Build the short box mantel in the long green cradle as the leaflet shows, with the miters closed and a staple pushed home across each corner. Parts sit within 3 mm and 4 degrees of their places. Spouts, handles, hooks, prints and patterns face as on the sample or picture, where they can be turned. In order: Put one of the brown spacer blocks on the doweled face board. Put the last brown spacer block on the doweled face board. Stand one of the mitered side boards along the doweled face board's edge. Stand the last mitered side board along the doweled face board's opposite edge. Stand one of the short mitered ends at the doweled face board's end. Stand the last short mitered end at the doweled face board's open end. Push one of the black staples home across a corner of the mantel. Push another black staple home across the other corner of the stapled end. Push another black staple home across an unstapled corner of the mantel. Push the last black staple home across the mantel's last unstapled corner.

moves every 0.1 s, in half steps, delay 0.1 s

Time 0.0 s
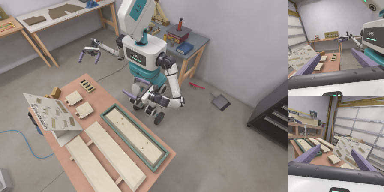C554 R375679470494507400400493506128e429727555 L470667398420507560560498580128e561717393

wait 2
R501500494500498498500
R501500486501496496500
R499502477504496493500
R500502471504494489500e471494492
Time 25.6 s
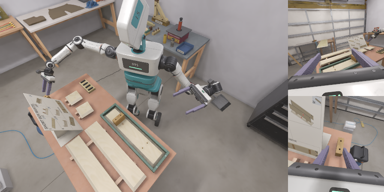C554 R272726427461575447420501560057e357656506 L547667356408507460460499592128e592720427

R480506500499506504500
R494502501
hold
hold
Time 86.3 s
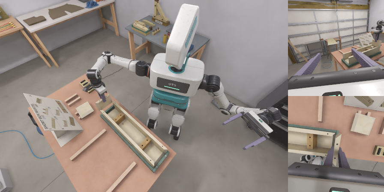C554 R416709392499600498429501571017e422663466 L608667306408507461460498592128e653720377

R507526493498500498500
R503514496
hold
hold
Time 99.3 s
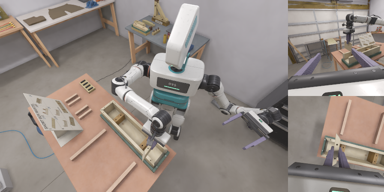C554 R504688299486598489422496563017e465633362 L608667306408507461460498592128e653720377

R562542466511512484500
R539554478508510489500
R517562489505504495500
R500566500
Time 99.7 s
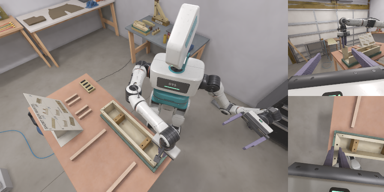C554 R519698291499600500429499570017e481643354 L608667306408507461460498592128e653720377

R495566505502500500500
R493560505
R495544503502500502500
R495528503
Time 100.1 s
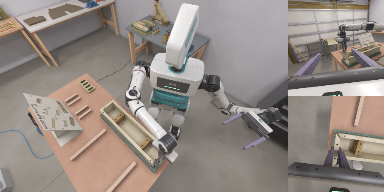C554 R518711292499600502428498570017e478648354 L608667306408507461460498592128e653720377

R498514502
hold
hold
hold
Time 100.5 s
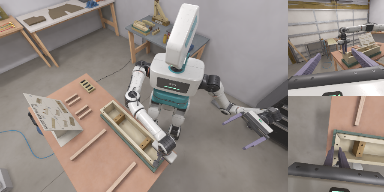C554 R518715292498600502428497570017e478650353 L608667306408507461460498592128e653720377

hold
R500500502500500502500
R499504504
R497512504499500504500
R497518504
R495520503
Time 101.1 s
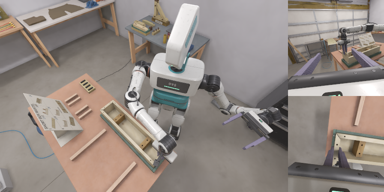C554 R518716293496600501428496570017e477651353 L608667306408507461460498592128e653720377

R495522503
R495526503500500502500
R495530503498500500500
R496530501498500498500
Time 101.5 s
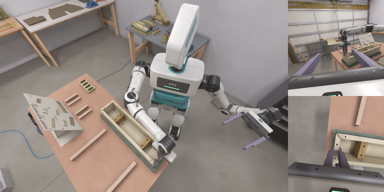C554 R518721293496600500428497570017e476652354 L608667306408507461460498592128e653720377

R496528501498500498500
R498522500498500500500
R498514500
R498508500
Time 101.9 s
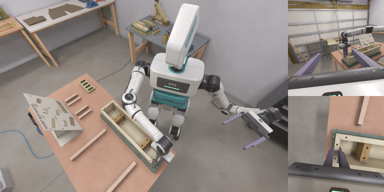C554 R517727293499600499428500570017e472655354 L608667306408507461460498592128e653720377

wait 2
R500504500
R500502500
hold
R500500502498500502522
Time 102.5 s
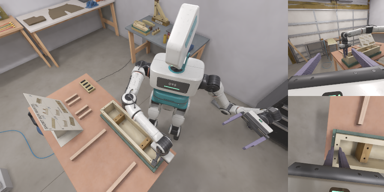C554 R517727293499600499428500570017e472655354 L608667306408507461460498592128e653720377

hold
R500500500500500502500
hold
hold
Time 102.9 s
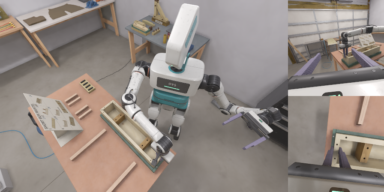C554 R517727293499600498429500570040e472655354 L608667306408507461460498592128e653720377

R500500500
R500498500
R500488500
R497474504
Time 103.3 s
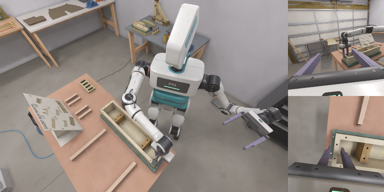C554 R517727293498600498429500570039e472655354 L608667306408507461460498592128e653720377

R487458512
R473448523498500502500
R453450541497500505500
R437462556497500505500e421462539
